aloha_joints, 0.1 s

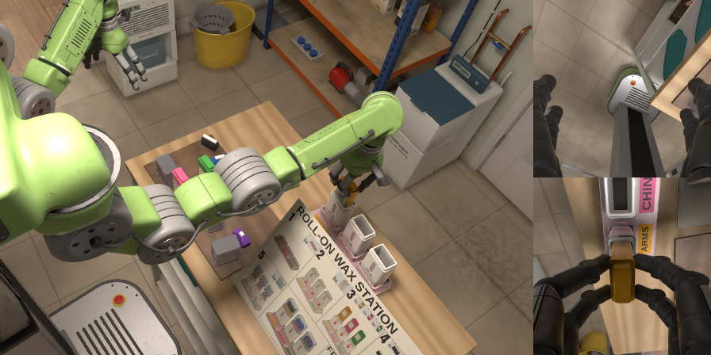R joints 8 37 43 22 134 128 -41, 654 -277 185, -1 0 -100, -98 22 1, 18, tips 19 -17 145, 18 17 146, -18 18 145, -18 -16 146. L joints 26 -39 95 61 111 158 -160, 392 347 195, 0 0 -100, 42 -91 0, 126, tips 18 74 147, 18 -74 147, -18 -74 147, -18 74 147. Torso joints 811. Base. Camera 14 -590 1133, 42 38 -82, 77 -63 10
[0.451, -0.677, 1.658, 1.057, 1.935, 2.765, -2.790, 1.00, 0.018, 0.074, 0.147, 0.018, -0.074, 0.147, -0.018, -0.074, 0.147, -0.018, 0.074, 0.147, 0.140, 0.646, 0.757, 0.376, 2.345, 2.236, -0.717, 0.14, 0.019, -0.017, 0.145, 0.018, 0.017, 0.146, -0.018, 0.018, 0.145, -0.018, -0.016, 0.146, 0.811, 0.000, 0.000, 0.000]

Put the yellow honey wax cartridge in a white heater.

[0.451, -0.678, 1.658, 1.058, 1.935, 2.765, -2.790, 1.00, 0.018, 0.074, 0.147, 0.018, -0.074, 0.147, -0.018, -0.074, 0.147, -0.018, 0.074, 0.147, 0.139, 0.625, 0.696, 0.418, 2.390, 2.163, -0.671, 0.02, 0.019, 0.013, 0.128, 0.018, -0.026, 0.117, -0.018, -0.025, 0.118, -0.018, 0.026, 0.117, 0.811, 0.000, 0.000, 0.000]
